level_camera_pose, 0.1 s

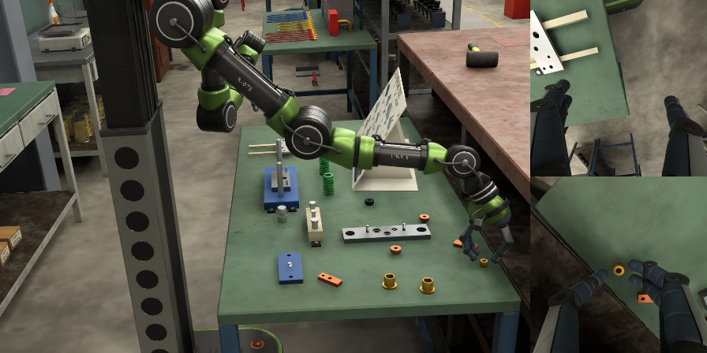R 460 789 1224, -1 100 0, -86 -1 51, 28, tips 0 -23 146, 12 22 147, -12 22 147. L -145 674 2114, -1 100 5, -95 -2 32, 126, tips 0 75 145, 12 -74 147, -12 -74 147. Base. Camera 822, -3 41 91, 100 6 0
R615697556499600500414499551028t500500500i500500500m500500500 L464669778499600505405498532126t500500500i500500500m500500500 B500500500

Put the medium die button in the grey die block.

R615700556500600500414500551028
